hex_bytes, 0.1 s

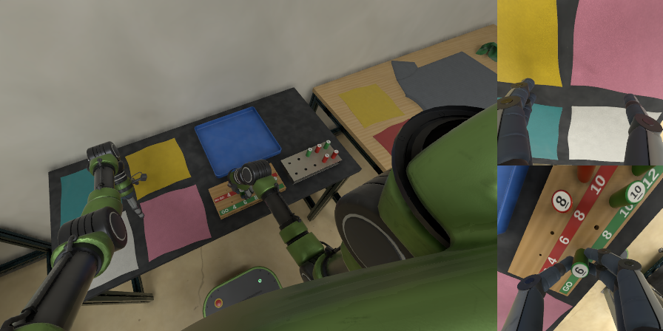R -28 869 377, 5 100 -2, 90 -5 -44, 11, tips 0 -15 145, 12 14 145, -12 11 145. L -444 860 348, 0 100 0, 43 0 -90, 126, tips 0 75 145, 12 -74 147, -12 -74 147. Base. Camera 945, 0 86 50, 100 0 0

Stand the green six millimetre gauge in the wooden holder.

800800800800800800FFF800800800800800800800800800800800800800800800000800800800800800800800800800800800800
